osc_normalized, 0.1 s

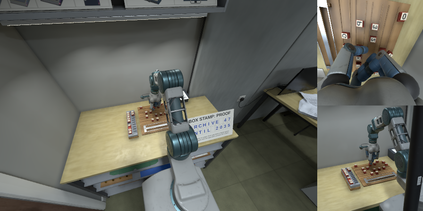R 661 18 73, 0 5 -100, 79 -61 -3, 21, tips 0 -20 158, -23 0 97, 0 20 157, 15 0 128. Base. Camera 19 143 752, 68 -17 -71, -24 -97 0

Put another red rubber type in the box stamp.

[0.005, -0.179, 0.001, -0.013, -0.011, 0.220, 0.74, 0.000, 0.000, 0.000, 0.000, 0.000, 0.000, 0.000, 0.000, 0.000, 0.000, 0.000, 0.000, 0.000, 0.000, 0.000]
